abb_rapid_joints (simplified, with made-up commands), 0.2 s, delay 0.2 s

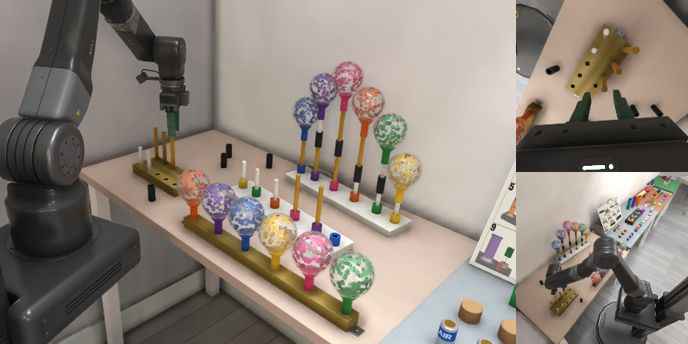R joints -14 45 82 0 53 84, 588 64 157, 0 0 -100, 94 34 0, 39. Torso joints 458. Base. Camera -518 -669 661, 83 35 -43, 41 -91 4
MoveAbsJ [-13.9,45.0,81.9,0.0,53.2,83.8], v10, fine, tool0;
g_MoveTo 38.7;
Set_torso [457.9];
Set_base [0.0,0.0,0.0];

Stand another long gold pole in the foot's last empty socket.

MoveAbsJ [-14.8,48.9,82.3,0.3,48.8,84.5], v80, fine, tool0;
Set_base [-0.1,0.0,0.0];
